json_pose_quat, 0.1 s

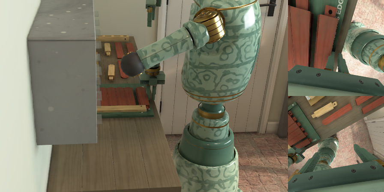R 333 -241 286, 0 0 -100, 0 -100 0, 110. L 282 66 20, 0 0 -100, -96 -27 0, 12. Base. Camera 102 1762 867, 11 -89 -44, -99 -14 4
{"right": {"position": [0.333, -0.241, 0.286], "rotation": [0.000, -1.000, 0.000, 0.000], "gripper": 0.110}, "left": {"position": [0.282, 0.066, 0.020], "rotation": [0.002, -0.795, 0.606, 0.000], "gripper": 0.012}, "base": [0.000, 0.000, 0.000]}

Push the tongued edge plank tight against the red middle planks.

{"right": {"position": [0.334, -0.241, 0.286]}, "left": {"position": [0.295, 0.070, 0.020], "rotation": [0.002, -0.795, 0.606, -0.001]}}
